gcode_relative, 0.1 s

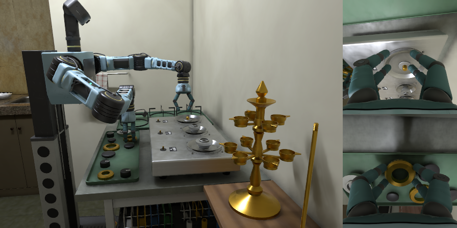R 301 -86 892, 0 0 -100, 8 -100 0, 52, tips 19 -34 131, 19 35 131, -19 35 131, -19 -34 131. L 578 64 992, -1 -19 -98, 100 -4 0, 40, tips 19 28 131, 19 -28 131, -19 -28 131, -19 28 131. Base. Camera 450 -1253 1302, 5 97 -25, 100 -5 -2

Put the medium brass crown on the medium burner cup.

T1 G91 G1 X9.9 Y-9.2 Z20.1 A0.0 B0.0 C0.0 S37.6
T2 G91 G1 X0.0 Y0.0 Z0.0 A0.0 B0.0 C0.0 S40.8
